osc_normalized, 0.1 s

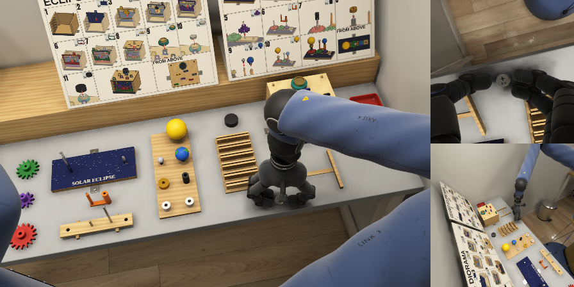R 633 -207 7, -1 0 -100, -32 95 0, 32, tips 0 -28 159, 15 27 160, -15 26 161. Base. Camera 52 -385 1096, 50 30 -81, 44 -90 -6

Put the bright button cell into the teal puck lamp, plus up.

[0.000, 0.000, 0.000, 0.000, 0.000, 0.000, 0.69, 0.000, 0.049, 0.000, 0.000, -0.032, 0.001, 0.000, -0.038, 0.001, 0.000, 0.000, 0.000]
